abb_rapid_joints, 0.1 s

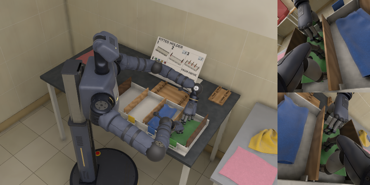R joints 82 36 -111 113 -144 41 -118, 480 -30 20, 2 6 -100, 75 66 6, 46, tips 15 17 124, 24 77 125, 6 77 125, -10 40 66, -21 39 60. L joints 66 25 -75 60 110 -78 -83, 558 89 20, -5 -4 -100, 35 93 -6, 46, tips 15 -16 124, 23 -78 125, 7 -77 125, -10 -40 66, -21 -39 59. Torso joints 680. Base. Camera 278 -1163 1336, -2 75 -66, 100 4 2
T_ROB_R: MoveAbsJ [81.5,36.1,-110.8,112.7,-143.9,41.2,-117.9], vmax, fine, tool0;
T_ROB_R: g_MoveTo 45.6;
T_ROB_R: Set_thumb [14.9,16.5,124.1];
T_ROB_R: Set_index [23.8,77.3,125.2];
T_ROB_R: Set_middle [6.1,77.0,124.9];
T_ROB_R: Set_ring [-9.8,40.2,66.3];
T_ROB_R: Set_little [-20.7,39.1,59.6];
T_ROB_L: MoveAbsJ [66.4,24.8,-75.4,60.2,110.1,-77.6,-83.3], vmax, fine, tool0;
T_ROB_L: g_MoveTo 46.0;
T_ROB_L: Set_thumb [14.7,-16.4,124.0];
T_ROB_L: Set_index [23.3,-77.6,124.9];
T_ROB_L: Set_middle [6.8,-77.2,124.9];
T_ROB_L: Set_ring [-10.3,-40.3,66.1];
T_ROB_L: Set_little [-21.3,-39.4,59.3];
Set_torso [680.4];
Set_base [0.0,0.0,0.0];

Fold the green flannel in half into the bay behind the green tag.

T_ROB_R: MoveAbsJ [80.7,35.9,-110.9,112.0,-144.6,40.8,-117.8], vmax, fine, tool0;
T_ROB_R: g_MoveTo 45.8;
T_ROB_R: Set_thumb [15.0,16.9,124.4];
T_ROB_R: Set_index [23.7,77.3,125.2];
T_ROB_R: Set_middle [6.1,76.8,125.0];
T_ROB_R: Set_ring [-9.9,40.1,66.0];
T_ROB_R: Set_little [-21.0,39.1,58.8];
T_ROB_L: MoveAbsJ [65.9,24.3,-75.4,59.2,109.9,-77.5,-84.0], vmax, fine, tool0;
T_ROB_L: g_MoveTo 46.1;
T_ROB_L: Set_thumb [14.8,-16.3,124.0];
T_ROB_L: Set_index [23.2,-77.6,124.9];
T_ROB_L: Set_middle [6.7,-77.3,124.9];
T_ROB_L: Set_ring [-10.3,-40.2,65.5];
T_ROB_L: Set_little [-21.1,-39.4,59.3];
